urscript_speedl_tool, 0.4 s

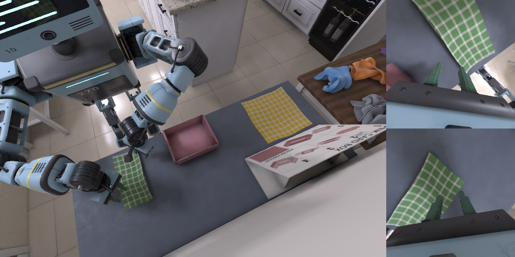R -345 748 86, 14 97 -17, -28 -13 -95, 40. L -280 748 259, -18 98 -11, -89 -12 44, 40. Base. Camera 819, -5 89 45, 100 6 0

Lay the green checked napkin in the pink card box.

speedl(in_tool([-0.063, -0.024, -0.003, 0.21, 0.03, -0.57]), a=5) # right
rq_move(163) # right
speedl(in_tool([0.053, -0.031, 0.017, -0.01, -0.04, 0.61]), a=5) # left
rq_move(162) # left
set_base([0.000, 0.000, 0.000])
